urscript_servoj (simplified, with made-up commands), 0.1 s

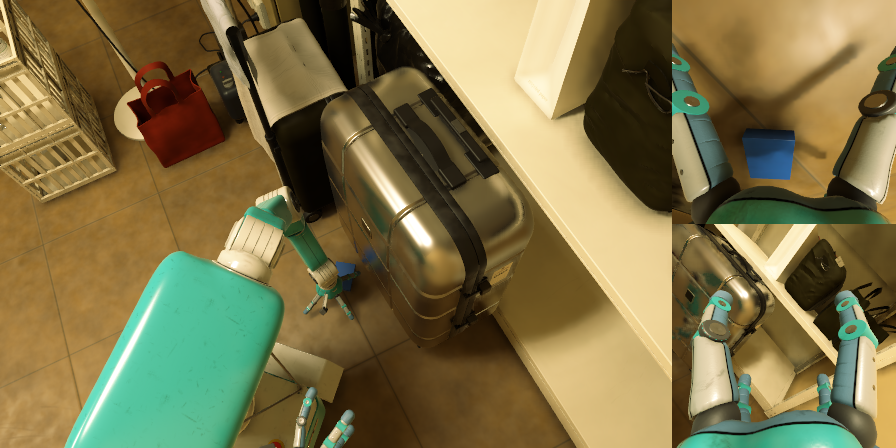R joints 79 23 -13 143 54 -77 120, 403 20 833, 32 95 -7, 95 -32 -5, 126, tips 0 -73 123, 72 0 123, 0 72 123, -72 0 123. L joints 1 41 -40 68 -156 25 -93, 126 440 24, 2 2 -100, -56 -83 -3, 126, tips 0 105 99, 104 0 101, 0 -104 100, -104 0 100. Torso joints 37. Camera 512 -45 1724, -24 38 -89, 93 34 -11
right: servoj([1.3701, 0.3949, -0.2266, 2.5014, 0.9447, -1.3400, 2.0925])
right: rq_move(0)
right: set_thumb([0.000, -0.073, 0.123])
right: set_index([0.072, 0.000, 0.123])
right: set_middle([0.000, 0.072, 0.123])
right: set_ring([-0.072, 0.000, 0.123])
left: servoj([0.0159, 0.7088, -0.6911, 1.1797, -2.7207, 0.4343, -1.6221])
left: rq_move(0)
left: set_thumb([0.000, 0.105, 0.099])
left: set_index([0.104, 0.000, 0.101])
left: set_middle([0.000, -0.104, 0.100])
left: set_ring([-0.104, 0.000, 0.100])
set_torso([0.037])

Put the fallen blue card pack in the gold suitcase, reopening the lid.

left: servoj([0.0052, 0.7613, -0.6961, 1.2484, -2.6584, 0.4575, -1.6188])
left: set_index([0.105, 0.000, 0.099])
left: set_middle([0.000, -0.106, 0.098])
left: set_ring([-0.106, 0.000, 0.099])
